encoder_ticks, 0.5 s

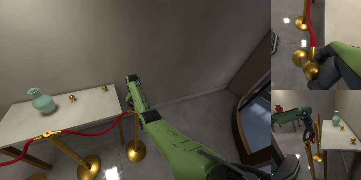R joints 50 -2 51 -101 -60, 603 -170 941, -29 -51 -81, 38 71 -59, 43, tips 14 18 124, 24 75 125, 7 77 125, -10 40 62. Torso joints 785. Base. Camera 130 -24 1547, 71 -21 -67, -28 -96 0
2620,2027,2628,893,1369,43,14,18,124,24,75,125,7,77,125,-10,40,62,785,0,0,2048

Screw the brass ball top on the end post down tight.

2638,2066,2591,914,2028,28,19,50,115,22,59,121,5,60,120,-10,41,58,784,0,0,2048
